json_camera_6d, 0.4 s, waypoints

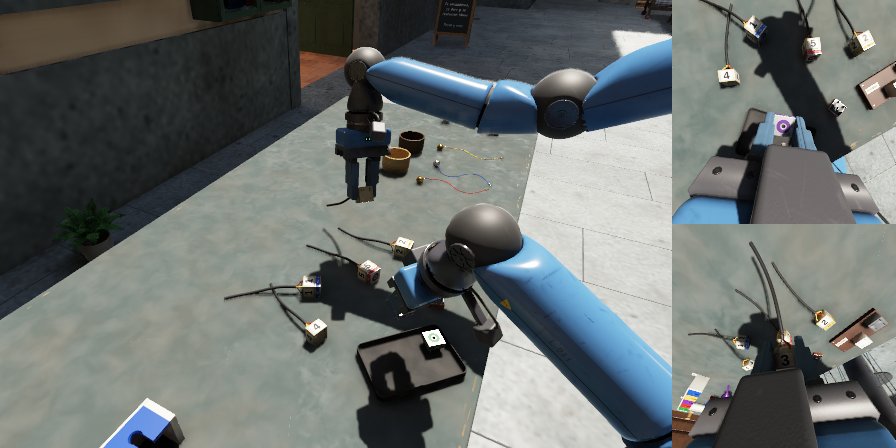R 51 -64 786, -1 92 38, 92 -14 36, 30. L 103 121 607, -22 47 85, 90 -25 37, 28. Camera 550, 1 -81 -58
{"right": {"position": [0.051, -0.064, 0.786], "rotation": [-0.385, -0.356, 0.851, 0.923, -0.143, 0.358], "gripper": 0.030}, "left": {"position": [0.103, 0.121, 0.607], "rotation": [-0.385, -0.848, 0.365, 0.895, -0.246, 0.371], "gripper": 0.028}}

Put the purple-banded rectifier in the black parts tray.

{"right": {"position": [0.066, -0.076, 0.870], "rotation": [-0.446, -0.592, 0.671, 0.890, -0.213, 0.403], "gripper": 0.016}, "left": {"position": [0.108, 0.178, 0.628], "rotation": [-0.460, -0.742, 0.488, 0.873, -0.275, 0.404], "gripper": 0.016}}
